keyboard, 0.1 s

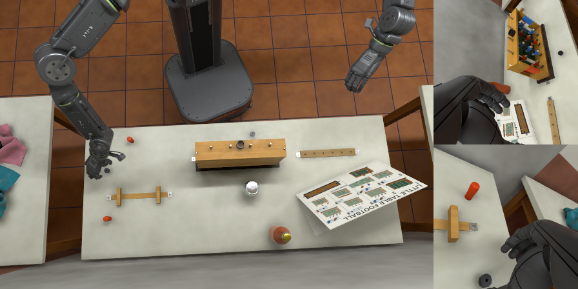R -432 1215 167, 3 100 4, -64 5 -77, 49, tips 12 9 104, 18 70 106, 3 70 105, -10 70 102, -23 69 93. L 441 955 415, 21 94 -27, 78 0 62, 50, tips 13 -8 105, 18 -71 105, 3 -71 105, -11 -71 102, -23 -73 92. Base. Camera 1946, 0 98 21, 100 0 0

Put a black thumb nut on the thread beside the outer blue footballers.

R> a2 f1 w1
